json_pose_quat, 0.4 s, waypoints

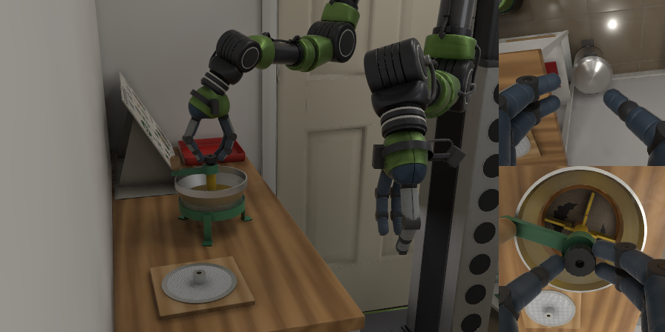R 584 102 178, 0 0 -100, -98 -19 0, 26, tips 0 -25 145, 12 18 146, -12 19 146. L 387 609 208, 0 0 -100, 17 98 0, 39, tips 0 29 146, 12 -28 147, -12 -27 147. Base. Camera 737 1266 569, -19 -92 -34, -98 20 -1
{"right": {"position": [0.584, 0.102, 0.178], "rotation": [0.000, 0.770, -0.638, -0.001], "gripper": 0.026, "thumb": [0.000, -0.025, 0.145], "index": [0.012, 0.018, 0.146], "middle": [-0.012, 0.019, 0.146]}, "left": {"position": [0.387, 0.609, 0.208], "rotation": [0.002, 0.087, 0.996, 0.000], "gripper": 0.039, "thumb": [0.000, 0.029, 0.146], "index": [0.012, -0.028, 0.147], "middle": [-0.012, -0.027, 0.147]}, "base": [0.000, 0.000, 0.000]}

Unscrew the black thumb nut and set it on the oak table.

{"right": {"position": [0.585, 0.102, 0.177], "rotation": [0.001, 0.390, -0.921, 0.000], "gripper": 0.029, "thumb": [0.000, -0.026, 0.145], "index": [0.012, 0.021, 0.146], "middle": [-0.012, 0.022, 0.146]}, "left": {"position": [0.387, 0.610, 0.208], "gripper": 0.040, "middle": [-0.012, -0.028, 0.147]}}
